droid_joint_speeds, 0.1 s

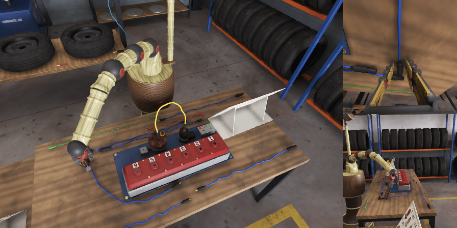R joints 46 70 -1 50 -18 72 130, 508 -611 21, -33 -7 -94, 20 -98 0, 35. Torso joints 218. Base. Camera 1207 -428 1059, -59 30 -75, 44 90 1

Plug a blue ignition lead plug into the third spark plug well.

[0.00, 0.00, 0.00, 0.00, 0.00, 0.00, 0.00, 1.00, 0.000, 0.000, 0.000, 0.00]
